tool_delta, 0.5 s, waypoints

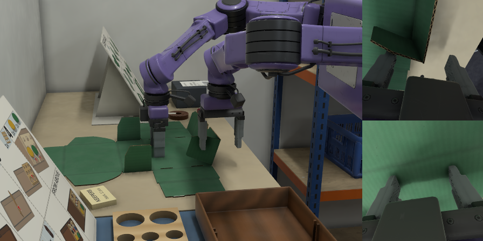R -64 469 1270, -1 100 0, -15 0 99, 80. L 98 421 1169, 0 100 -1, 99 0 17, 80. Base. Camera 484, 0 30 96, 100 0 0

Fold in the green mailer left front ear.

R500500501500500500499 L529477513499501500460 B500500500
